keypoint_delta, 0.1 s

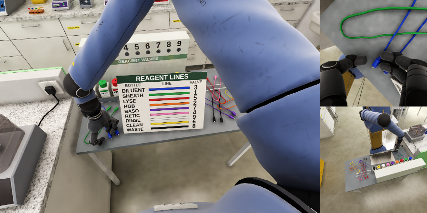R -273 696 384, 0 100 0, 48 0 87, 30, tips 0 -27 158, 15 25 160, -15 25 160. Base. Camera 1508, 0 77 64, 100 0 0

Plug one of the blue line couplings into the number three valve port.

R496503494502501505498501497t500500500i500501500m500501500 B500500500
